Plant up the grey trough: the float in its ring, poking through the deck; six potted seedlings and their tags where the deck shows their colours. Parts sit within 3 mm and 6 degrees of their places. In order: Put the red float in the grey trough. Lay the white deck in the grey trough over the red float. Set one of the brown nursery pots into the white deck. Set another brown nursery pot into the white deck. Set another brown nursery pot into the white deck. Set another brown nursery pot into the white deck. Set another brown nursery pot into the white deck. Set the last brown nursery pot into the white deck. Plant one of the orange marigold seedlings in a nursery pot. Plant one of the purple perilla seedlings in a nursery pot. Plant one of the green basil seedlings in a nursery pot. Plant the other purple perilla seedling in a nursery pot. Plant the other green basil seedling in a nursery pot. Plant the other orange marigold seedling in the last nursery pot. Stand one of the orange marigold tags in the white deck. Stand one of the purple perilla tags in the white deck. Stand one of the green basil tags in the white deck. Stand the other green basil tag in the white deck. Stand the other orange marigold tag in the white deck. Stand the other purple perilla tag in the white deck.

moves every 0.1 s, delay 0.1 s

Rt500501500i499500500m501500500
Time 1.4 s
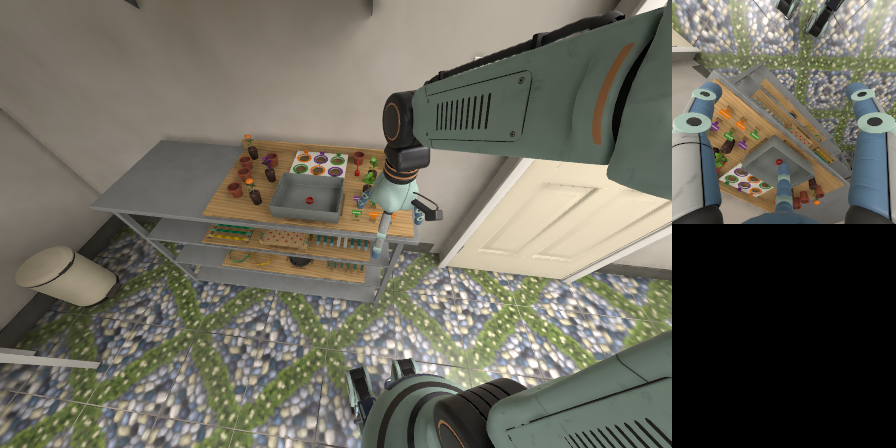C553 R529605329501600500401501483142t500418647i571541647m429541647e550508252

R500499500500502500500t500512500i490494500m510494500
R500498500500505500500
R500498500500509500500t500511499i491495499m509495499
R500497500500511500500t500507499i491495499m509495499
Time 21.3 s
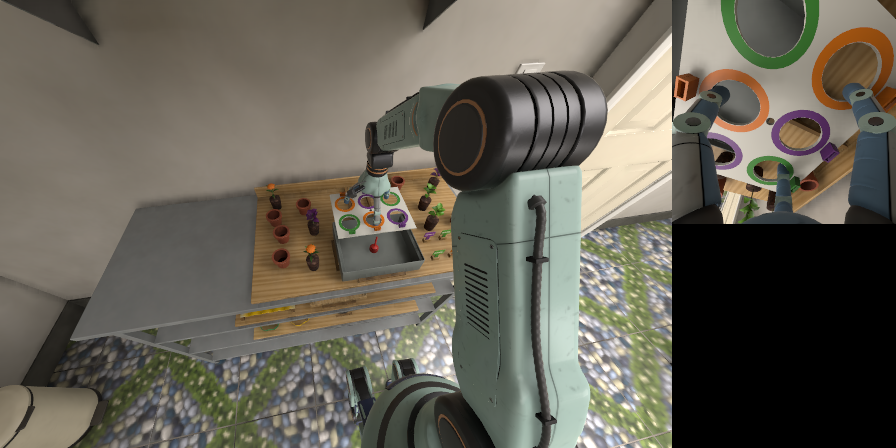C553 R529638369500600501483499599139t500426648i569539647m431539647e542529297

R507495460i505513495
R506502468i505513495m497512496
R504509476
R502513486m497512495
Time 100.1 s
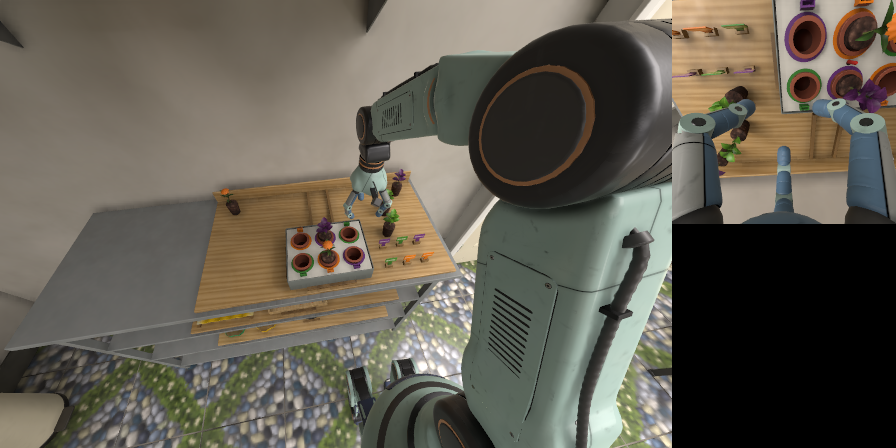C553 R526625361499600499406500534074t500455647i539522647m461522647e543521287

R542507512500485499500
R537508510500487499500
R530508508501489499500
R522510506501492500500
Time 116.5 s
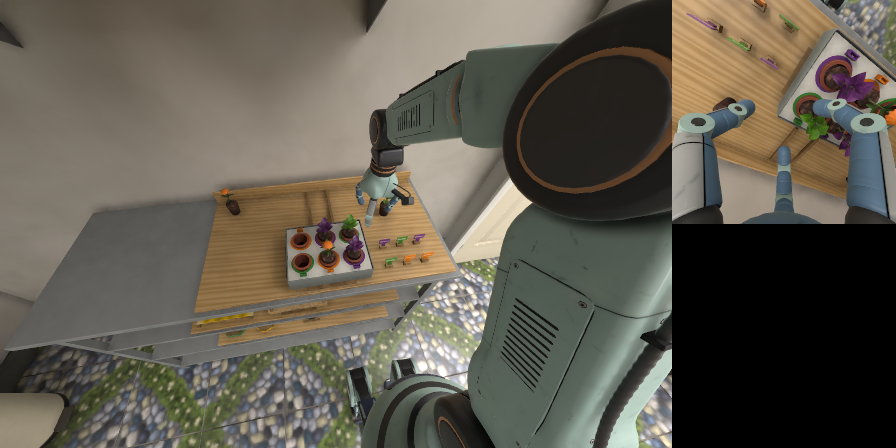C553 R530623361499600502401499484074t500455647i539523646m462522646e544521287

R525508543500504499500
R523508540500504499500
R520507535500503500500
R517507529500502500500
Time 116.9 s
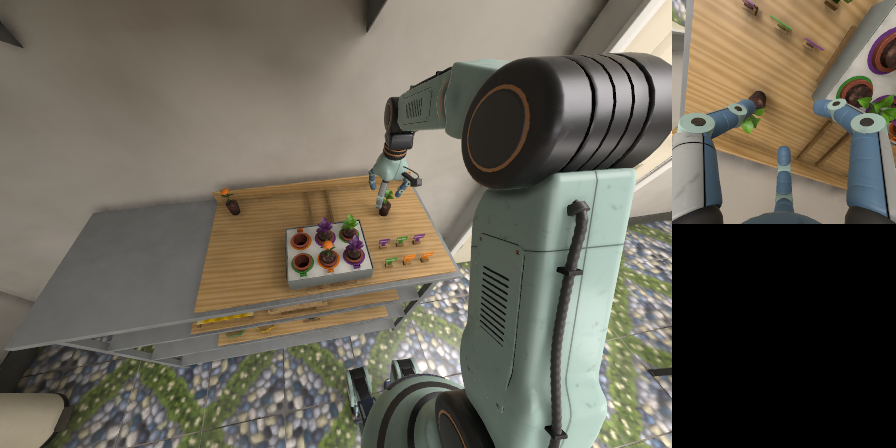C553 R540627378500600500401500489074t500455647i539523646m462522646e547531301

R514508523501502499500
R509509517501502499500
R506510512
R504507506
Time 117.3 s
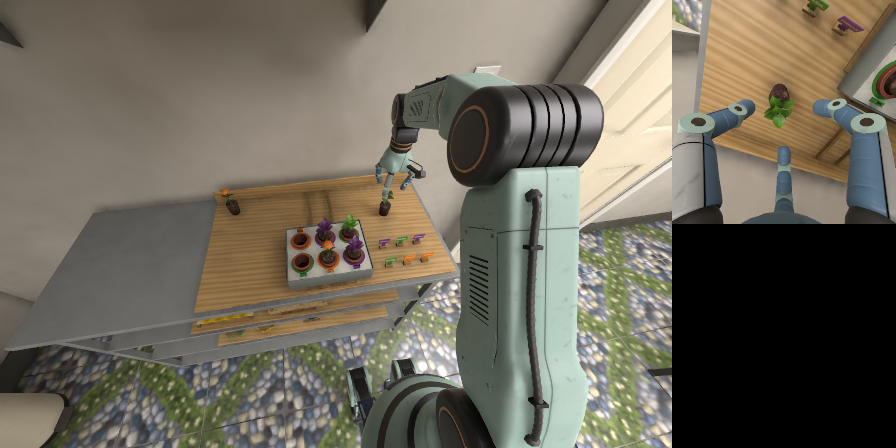C553 R545630388500600500400500492074t500455647i539523646m462522646e548538307

hold
hold
hold
R499509500t500505500i496497500m504497500
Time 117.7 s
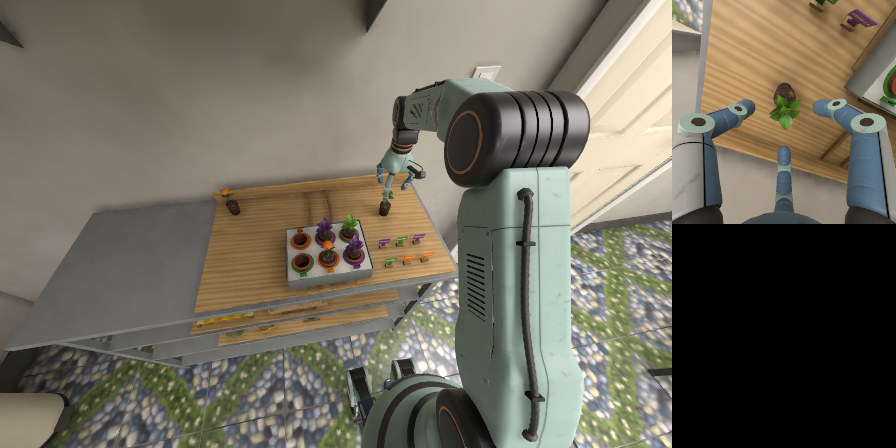C553 R546631389500600501400500492074t500455647i539523646m462522646e549538308

R499519499500501500500
R499527499t500505500i496497500m504497500
R499531500t500506500i496498500m504498500
R500530500t500506500i496498500m504498500
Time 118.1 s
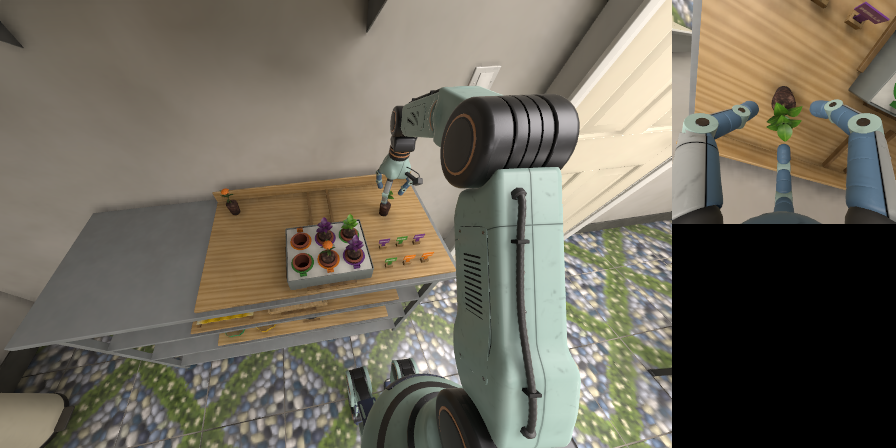C553 R546640389500600500400500493065t500460647i535520647m465520646e548542311

R500527500t500506500i496498500m504498500
R500520500t500506500i496498500m504498500
R500514500t500506500i496498500m504498500
R500508499t500506500i496498500m504498500
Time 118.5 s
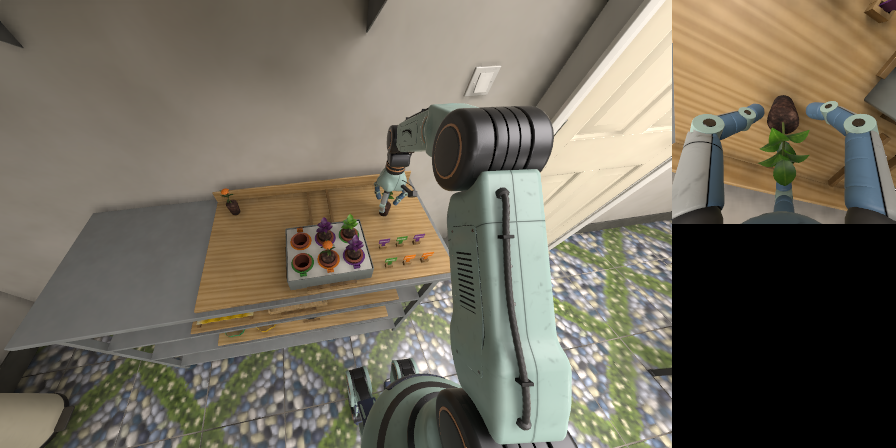C553 R545651389500600500400500493053t500468647i531518647m470517646e548546314

Rt500506500i496498500m504498500
Rt500506500i496498500m504498500
Rt500506500i496498500m504498500
Rt500506500i496497500m504498500
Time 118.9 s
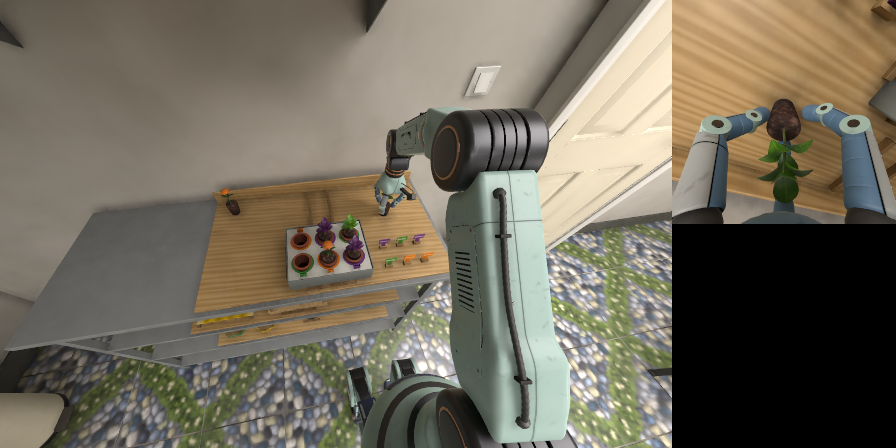C553 R545652389500600501400500493041t500475647i526515647m474515646e548546314

Rt500506500i496497500m504497500
Rt500500499i496497500m500499500
Rt500503498i498499499m502498499
Rt500508497i493496497m508495497
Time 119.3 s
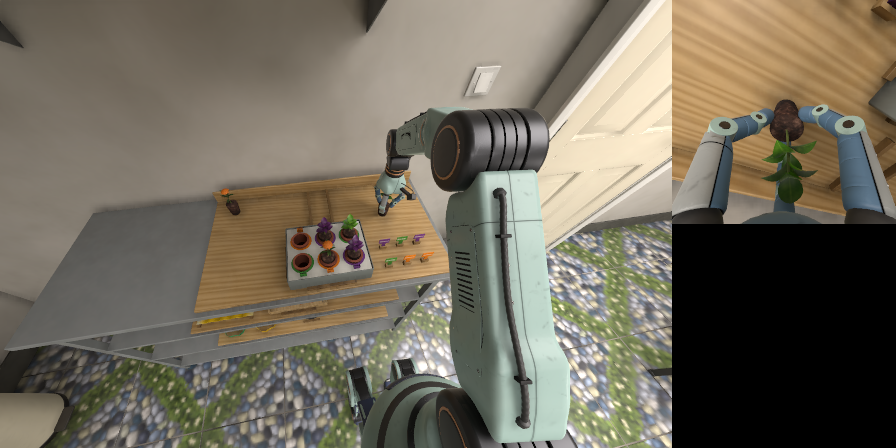C553 R545652389500600501400500493036t500478647i524513647m475515647e548546314

Rt500511497i491495496m511494496
R500498500t500509497
R500490500m511493496
R499480500
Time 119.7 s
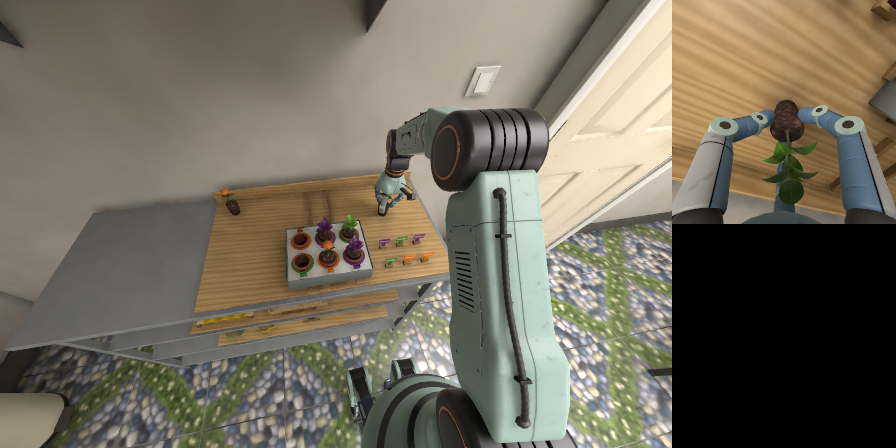C553 R545651389500600501400500493034t500480647i523514646m476515647e548545313

R497470498499501500500i491494496
R494462495499502500500
R488458490500504500500
R482455484500505501500
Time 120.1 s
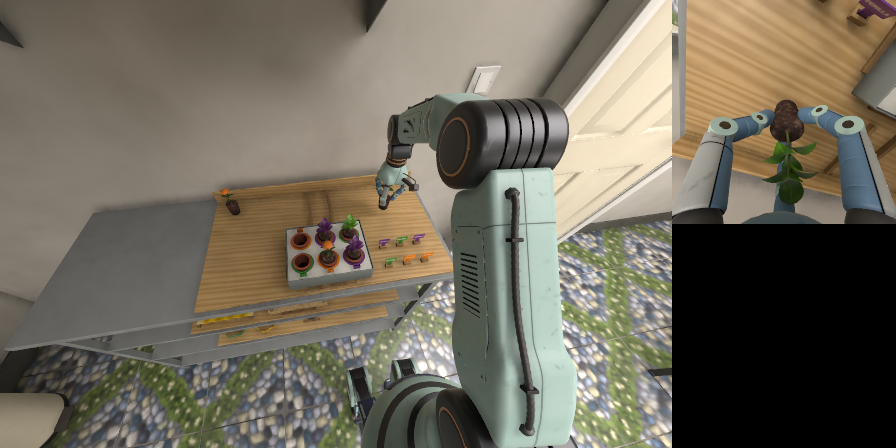C553 R543637387500600500400500495034t500480647i523513646m476514647e547538307

R476459478499506501500t500509496i489494496m512492495
R470465474499508500500t500510495i488493495m513492494
R466471471499509500500t500511495i487492494m514491493
R463476468499509500500
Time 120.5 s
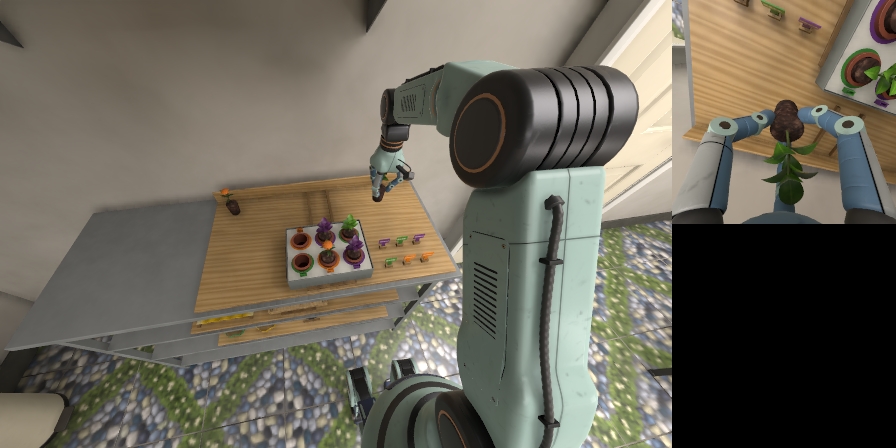C553 R532621377500600501400500506033t500480646i523513646m477514646e543527295

R462481466499509500500m514491494
R460485465500509500500
R460489466500509500500
R460491465499510501500
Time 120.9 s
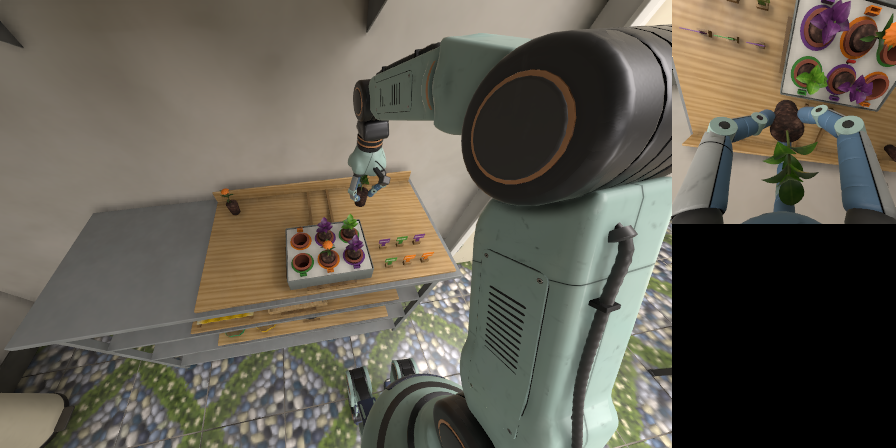C553 R515613362501600501402500520033t500480646i523513646m477514646e540520283

R459494464499510501500
R459496464499510501500
R459500464499510500500
R460505465499509500500
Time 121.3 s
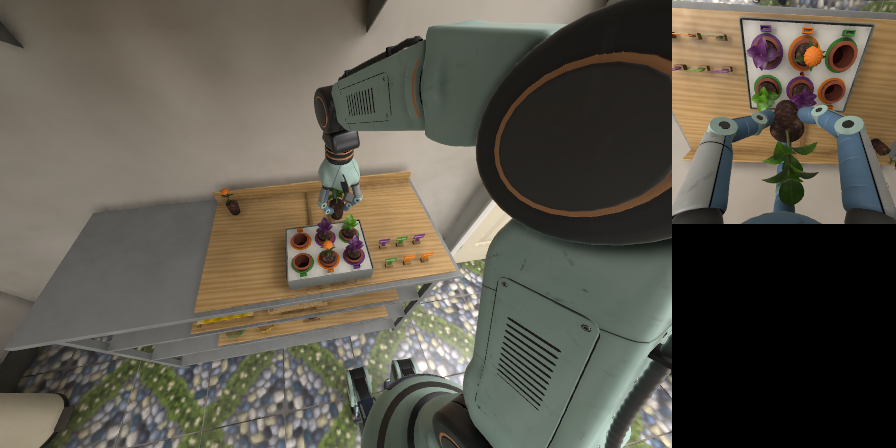C553 R498610347500600501406500535033t500480646i523513646m477514646e537516275

R461512467499508501500
R465519469499508501500
R471527474499507501500i486493494
R479532481499505501500
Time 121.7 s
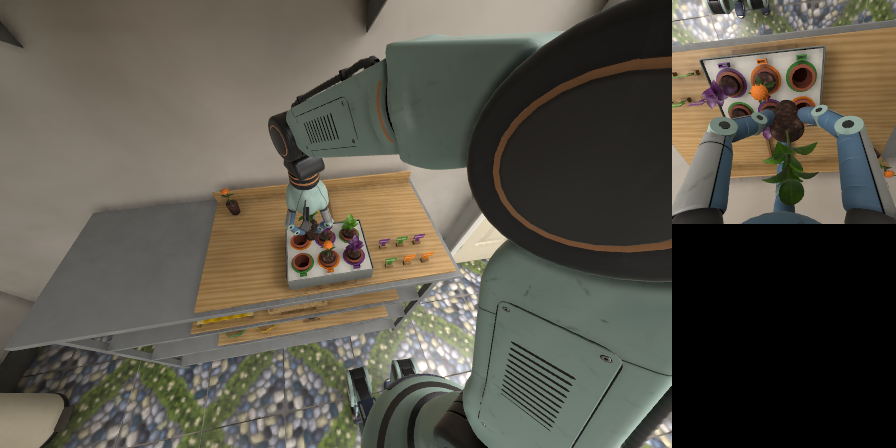C553 R482617332500600501411500546033t500480646i523513646m477514646e532517274

R487531489500504500500
R494527495
R497523497500501501500
R499518498t500509497i485494494m516494494
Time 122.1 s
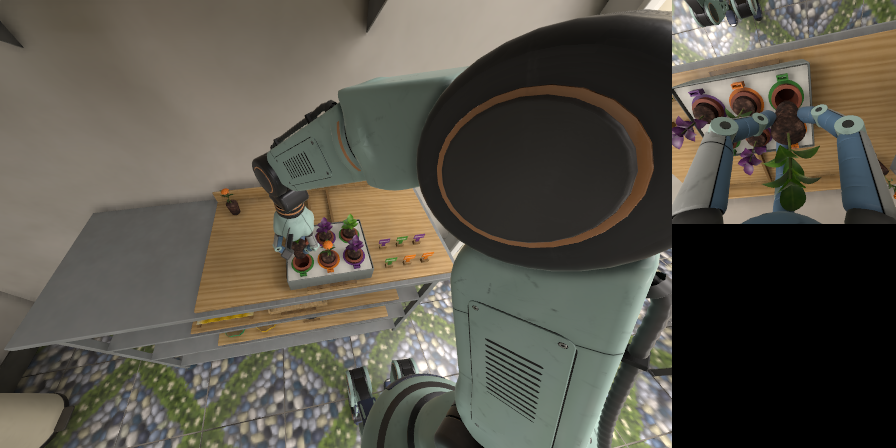C553 R477630328500600501414500551032t500481646i523513646m476513646e527520277

R500509500t500507497i487495495m514495495
Rt500505498i489497496m512497496
R500500500m512496496
hold
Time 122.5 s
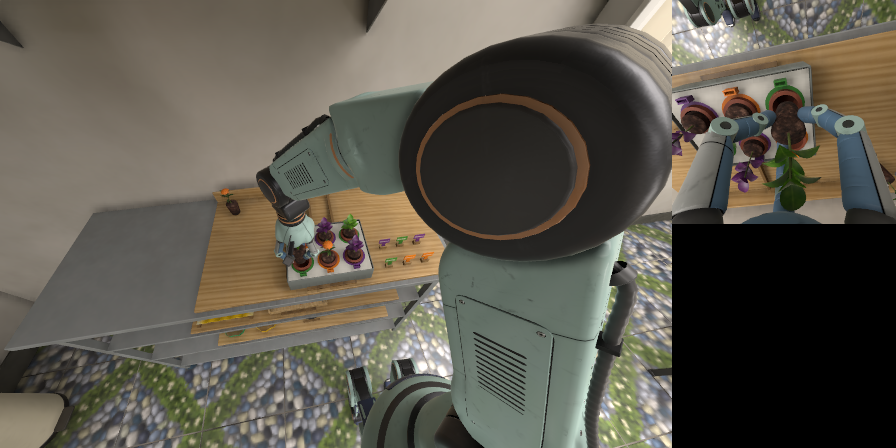C553 R476633328500600501414499551033t500481646i524513646m476514646e526520278

R500501500
R501509499
R502517497
R502522498
R501523499501501500500
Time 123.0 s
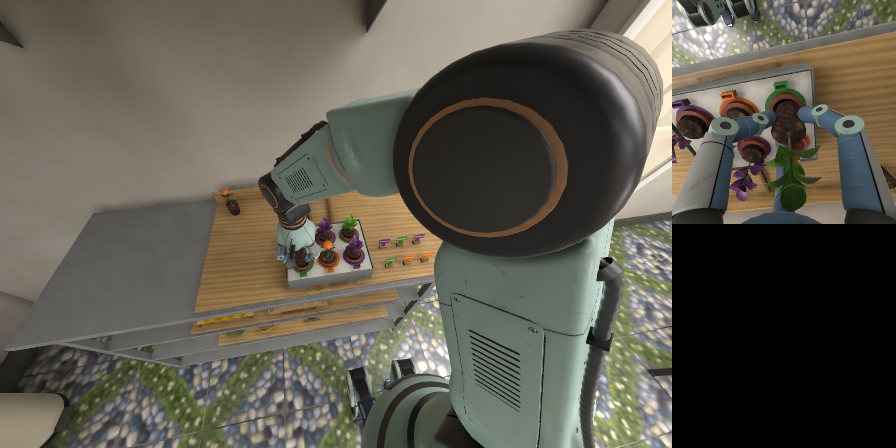C553 R477639327500600500414500551033t500481646i523513646m476514646e524522280

R501519500i488497496m513496495
R500512500
R500506500t500504498
Rm512497496
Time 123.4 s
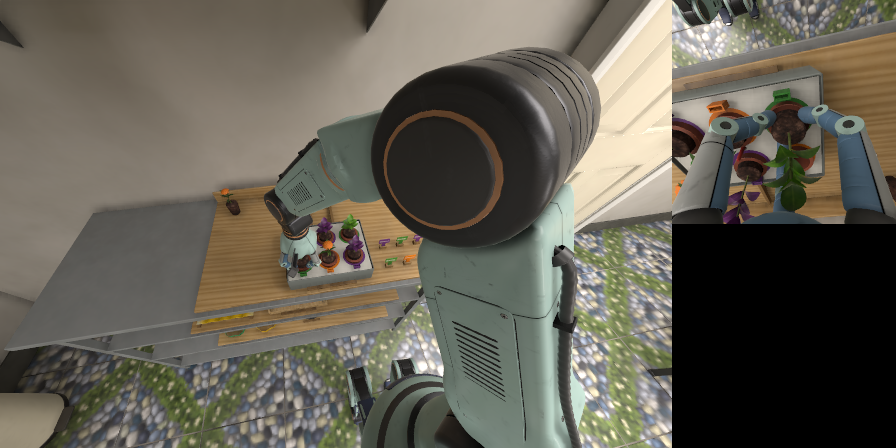C553 R477645327500600501414499552033t500481646i523513646m476514646e522524282

Rt500505498i487496495m514496495
Rt500506498i486496495m515496495
Rt500505498i489497496m512497496
Rt500502499i496499499m504499499
Rt500499500i501501500m499500500
R500501500t500496500i503502500m497502500
R500498500t500495500i504503500m496503500
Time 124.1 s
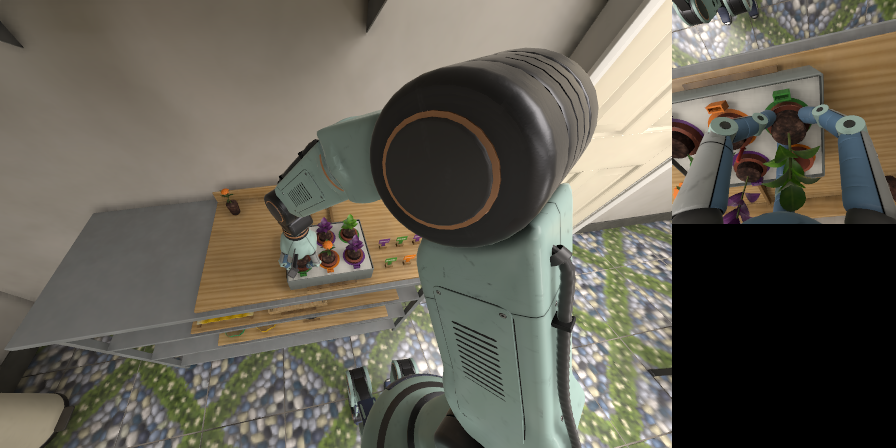C553 R477645327500600502414499552035t500480646i524514646m475514646e522524282

R500491500t500478500i516509500m485509500
R499483500t500477500i517510500m482510500
R500473499t500482500i510506500m488507500
R500466500m497502500
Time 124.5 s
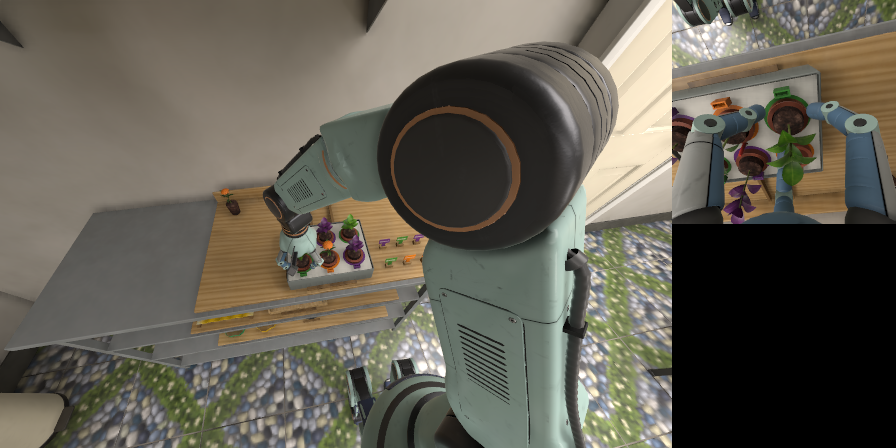C553 R477640327500600501414499552071t500459646i538522646m461522646e525521279

R500465500
R499468500
R500473500
R500479500
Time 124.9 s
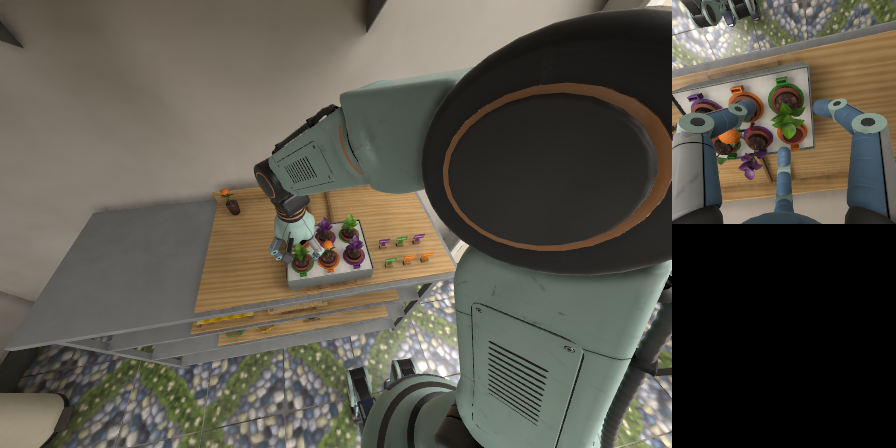C553 R477625327500600502414499552075t500455646i539523646m460523646e530517274

R500489500
hold
hold
hold
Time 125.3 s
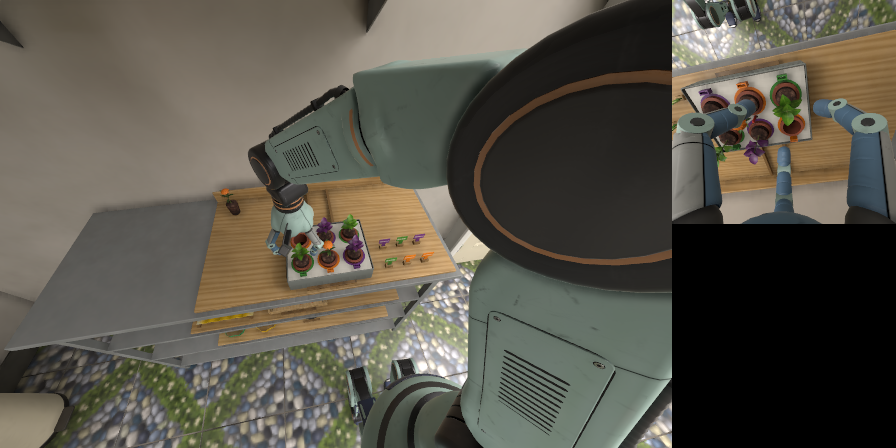C553 R477621327500600501414499552075t500455646i539523646m460523646e531517273

hold
B500501500
R500500500500499500500 B500503500
B500507500
B500511500
R499500500 B500515500
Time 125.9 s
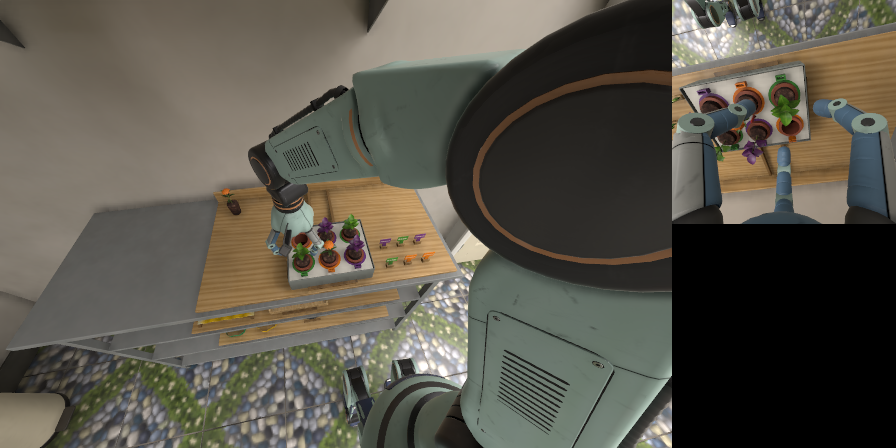C553 R477621327500600501414499551075t500455646i539523646m460523646e530517273

B500518500
B500522500
B500525500
B501527500
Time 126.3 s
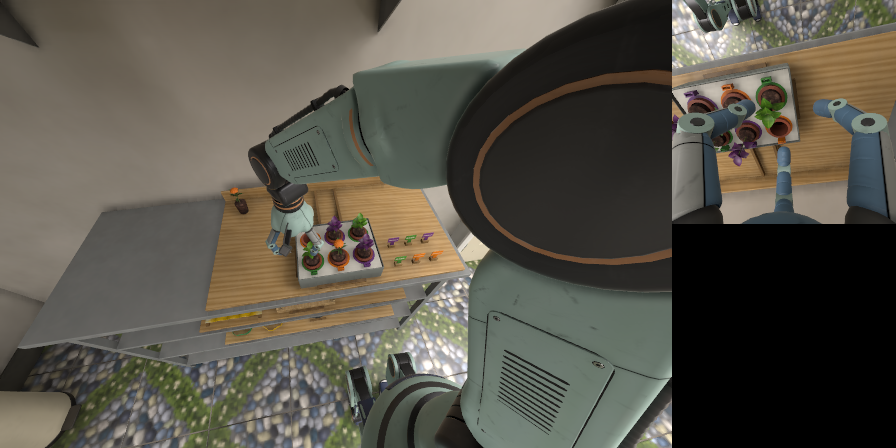C553 R477621327500600501414499551075t500455646i539523646m460523646e529517273

B501529500
B500532500
B500534500
B500536500
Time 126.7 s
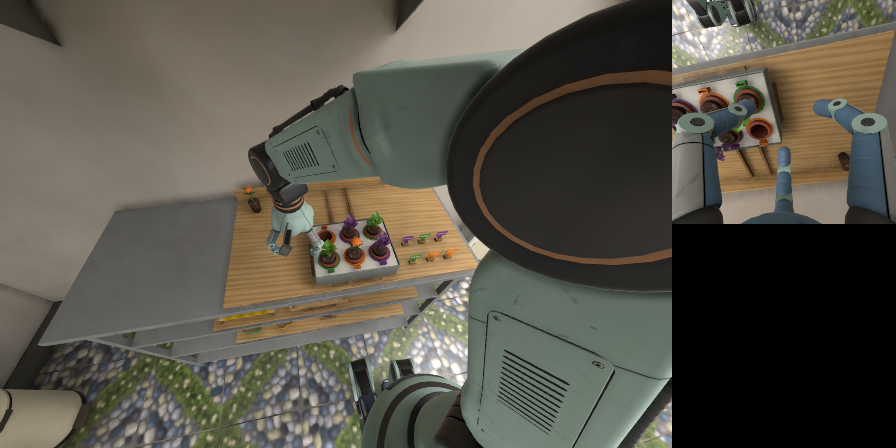C553 R477621327500600501414499551075t500455646i539523646m460523646e528517272

B500537501
B500538501
B500538500
B501539500
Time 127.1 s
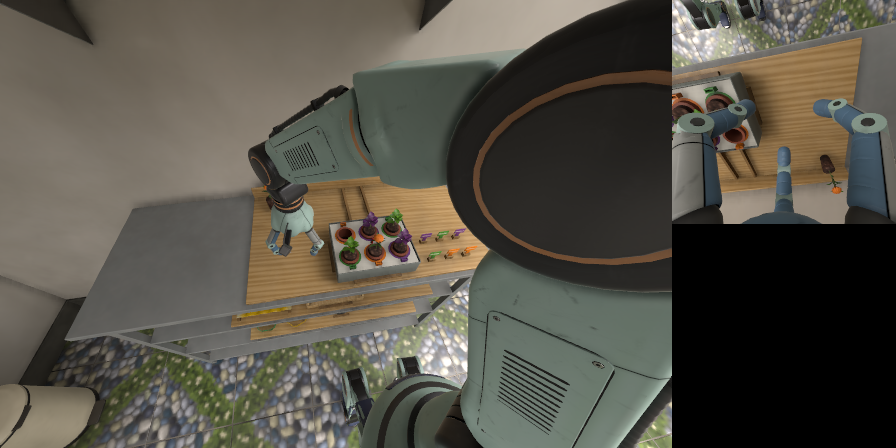C553 R477621327500600501414499551075t500455646i539523646m460523646e529517272

B501539500
B500538500
B500536500
B500535500
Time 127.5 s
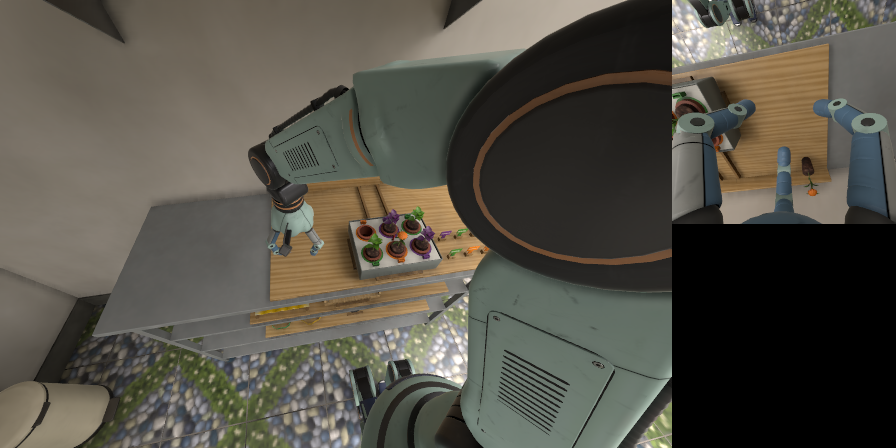C553 R477621327500600501414499551075t500455646i539523646m460523646e529517272

B500533500
B500532500
B501530500
B501527500
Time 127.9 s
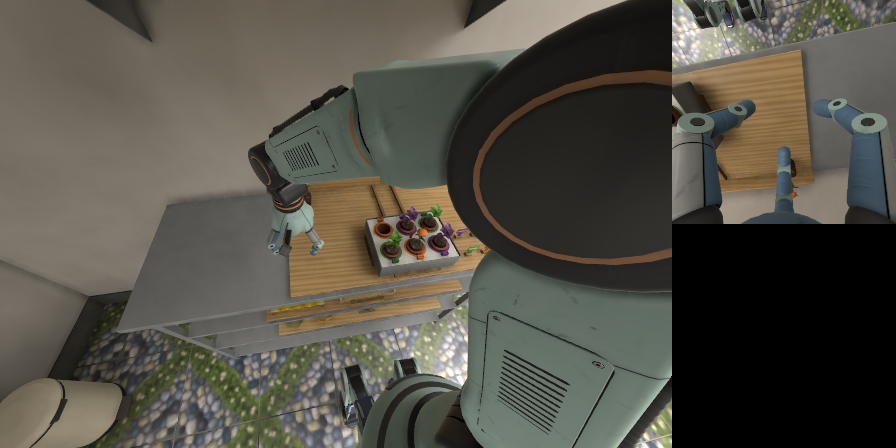C553 R477621327500600501414499551075t500455646i539523646m460523646e529517273

B500523500
B500521500
B500518500
B500514500
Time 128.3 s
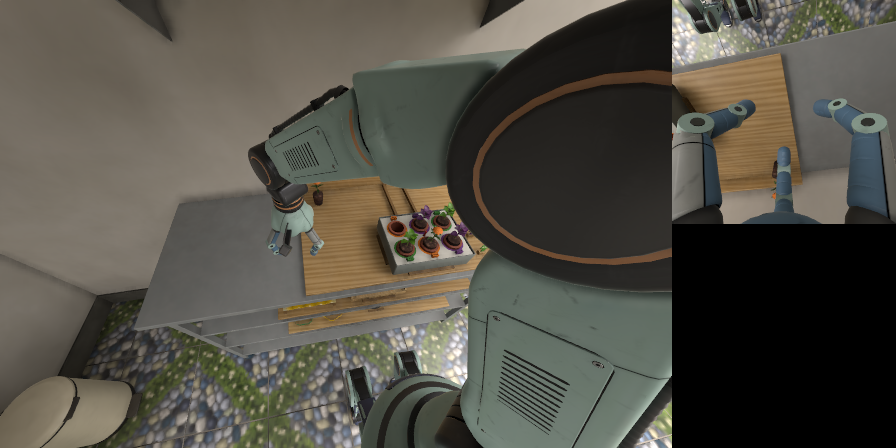C553 R477621327500600501414499551075t500455646i539523646m460523646e530517273

B500510500
B500506500
hold
hold
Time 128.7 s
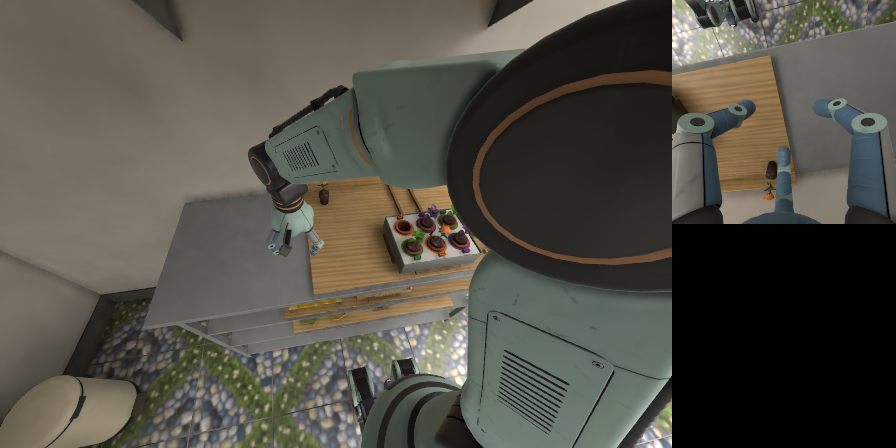C553 R477621327500600501414499551075t500455646i539523646m460523646e531517273

hold
R501496507
R502493516
R504496527501499500500
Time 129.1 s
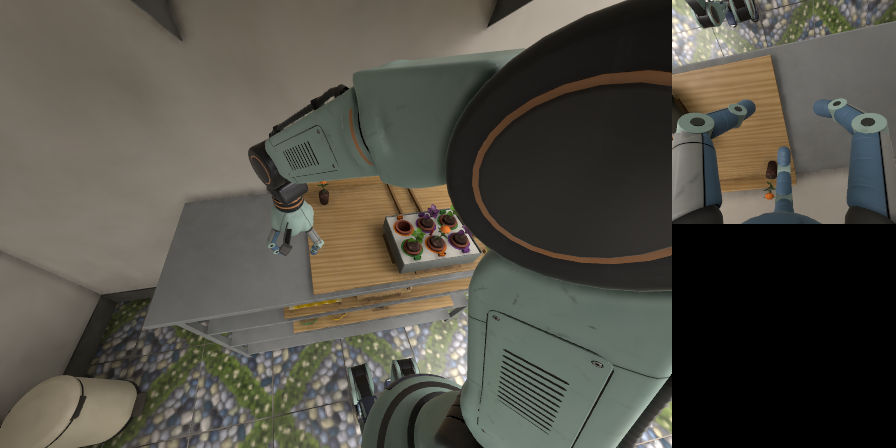C553 R477620329500600501414499551075t500455646i539523646m460523646e530517274

R506501535
R508504544501499501500
R508506551501498501500
R509507553502498500500
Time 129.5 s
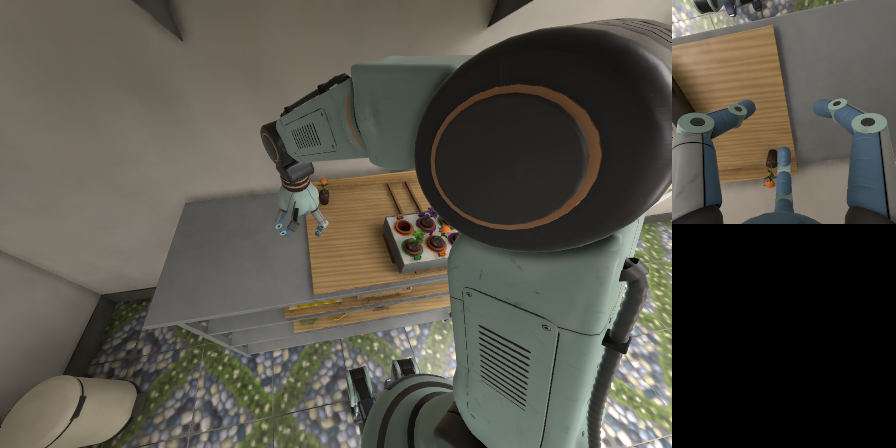C553 R480620346499600502413498549075t500455646i539523646m460523646e528523284

R509507553502498500500
R509507553502498501500
R509507554502498501500
R509507553
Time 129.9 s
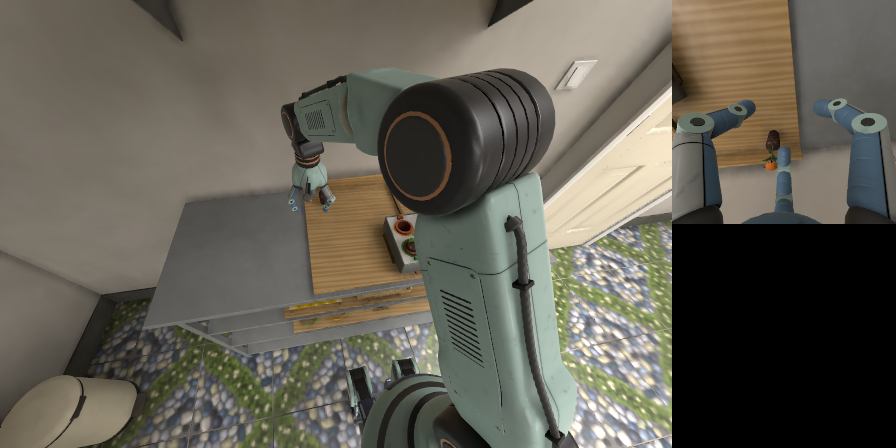C553 R484623369498600503412497547075t500455646i539523646m460523646e525534298

R509508553502499500500
R508507549503498500500
R507506545
R506506539502499501500
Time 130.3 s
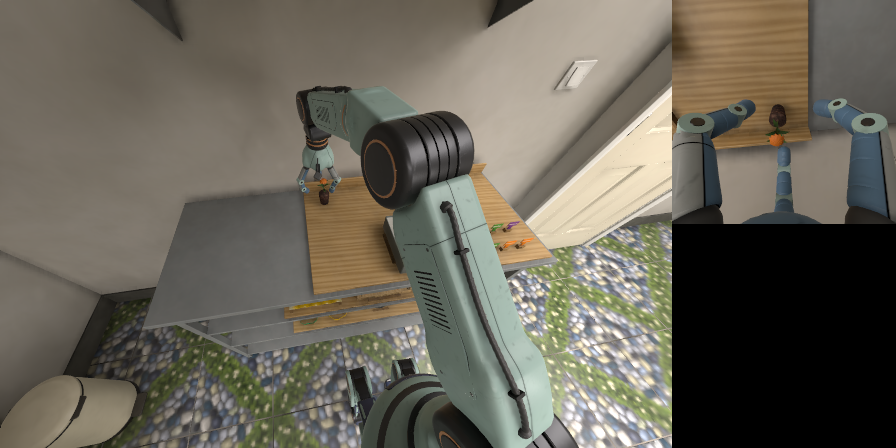C553 R488626392498600505411496544075t500455646i539523646m460523646e523552312

R505508532
R504510523
R502511515501499500500
R501507508
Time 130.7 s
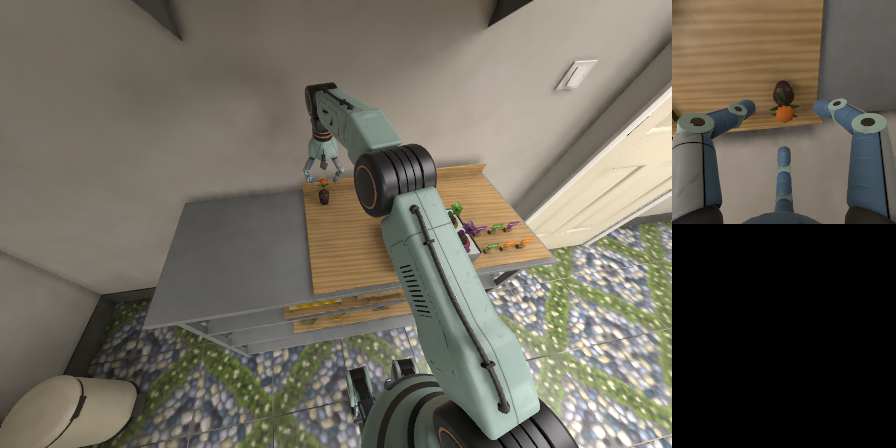C553 R490630404497600506410495544075t500455646i539523646m460523646e522567320

hold
hold
hold
R498509498t500505500i496498500m504497500
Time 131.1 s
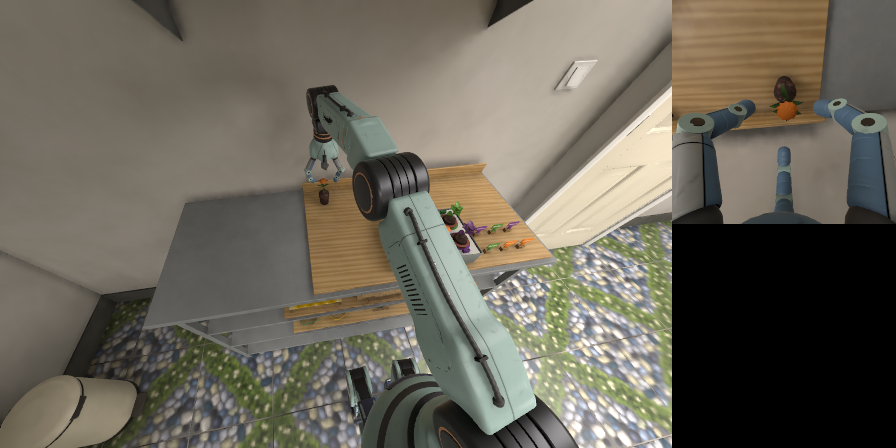C553 R490631405497600506410495543075t500455646i539523646m460523646e522568320

R497519496
R498528497499500499500t500505500i496498500m504497500
R499532499t500505500i496498500m504498500
R499532500t500505500i496498500m504498500
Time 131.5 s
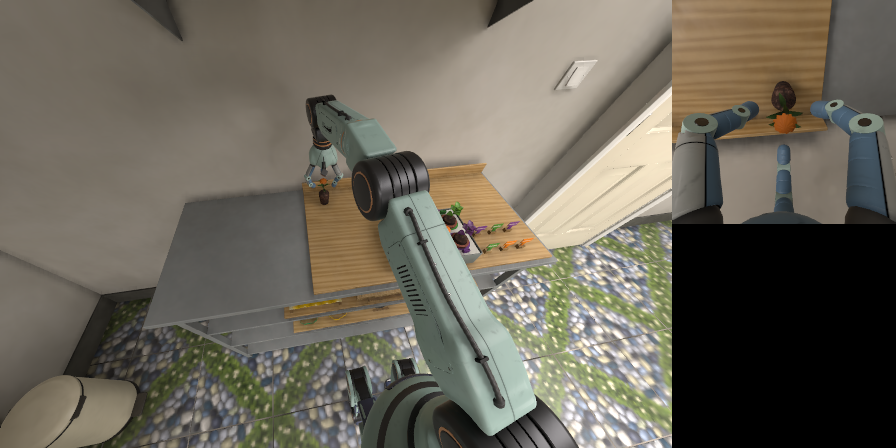C553 R489640404498600505410496543066t500460646i536521646m464520646e522569321

R500527500t500505500i496498500m504498500
R500520500t500505500i496497500m504498500
R500515500t500505500m504498500
R500508499t500505500i497498500m504498500
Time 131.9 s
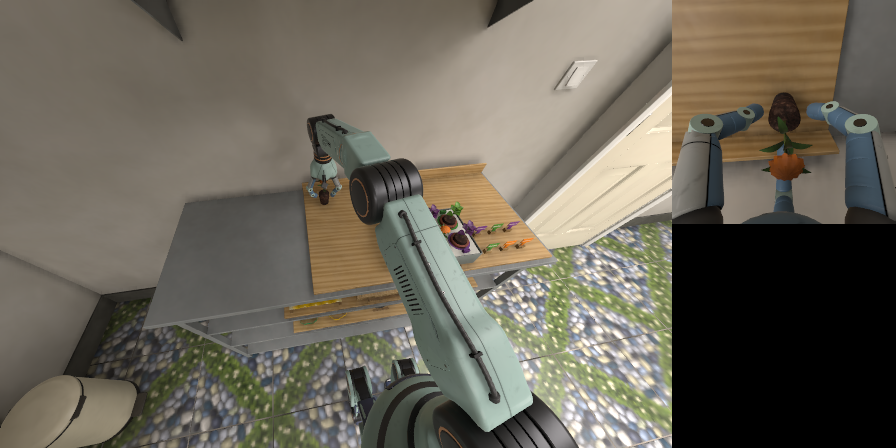C553 R489651404498600505410496543055t500467646i531518646m469518646e521572322

R500503500t500505500i496498500m504498500
Rt500504500m504498500
R500500500t500504500i497498500m504498500
Rt500504500i497498500m504498500
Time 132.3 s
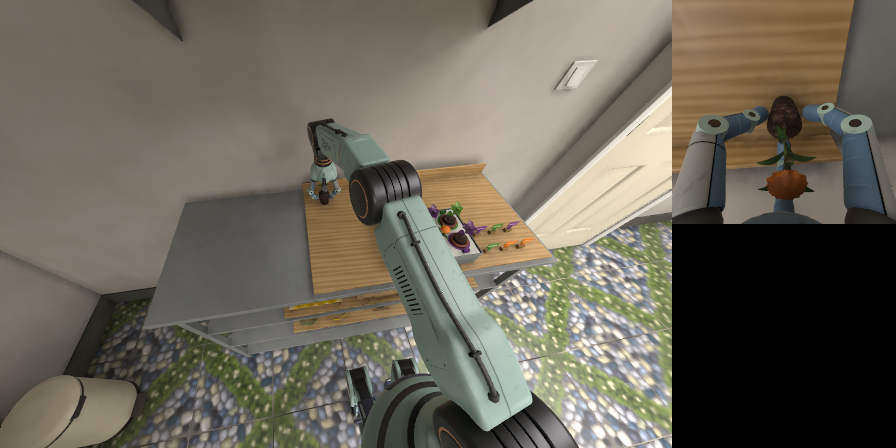C553 R489652404498600505410496543044t500472646i527516646m473516646e521573322

Rt500505500i497498500m504498500
Rt500505500i497498500m504498500
Rt500499500i501500500m504497500
Rm504497500
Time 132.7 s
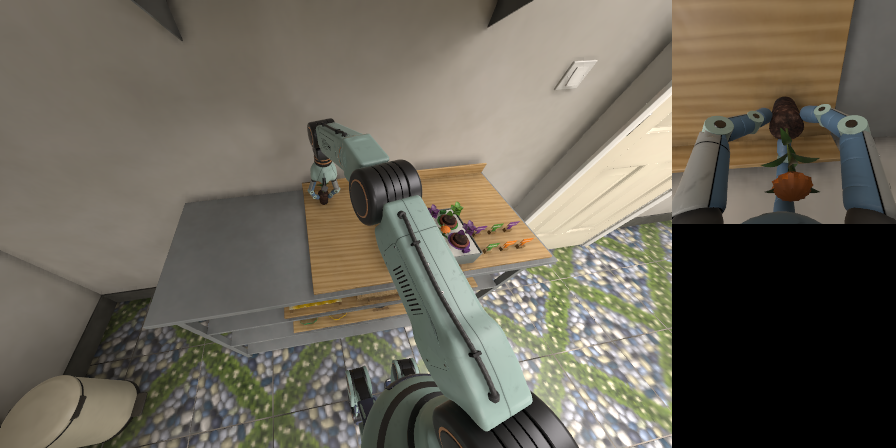C553 R489652404498600505410496543037t500476647i525515646m477514647e521572322

Rt500504499i496498499m503498499
R500498500500501500500t500509497i491495497m507496496
R501490499500502500500i490495497m507496496
R503481498500504500500t500508497i490494497m509495496
